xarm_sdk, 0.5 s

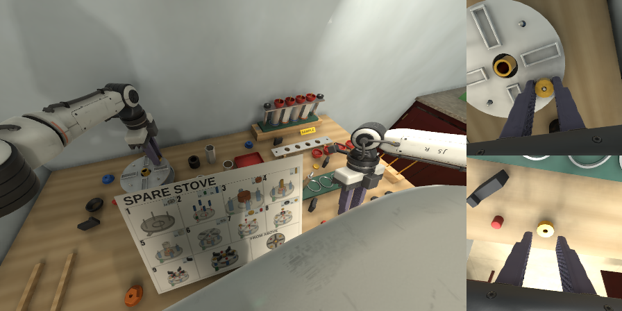R 171 -457 866, -40 5 -91, -11 -99 0, 37. L 625 80 902, 0 0 -100, 96 -30 0, 26. Base. Head -24 49. Camera 142 -32 1368, 60 -27 -75, -41 -91 0
right.set_servo_cartesian([171.2, -457.4, 866.4, -180.0, 24.0, -6.5])
right.set_gripper_position(244)
left.set_servo_cartesian([624.6, 80.3, 901.9, -179.9, 0.0, 72.8])
left.set_gripper_position(173)
base.move(0.0, 0.0, 0.0)
head.move(-24.0, 48.7)

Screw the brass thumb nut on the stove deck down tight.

right.set_servo_cartesian([171.1, -457.4, 866.5, -180.0, 24.0, -6.5])
left.set_servo_cartesian([624.4, 80.2, 902.1, -179.9, 0.0, 10.7])
left.set_gripper_position(1)
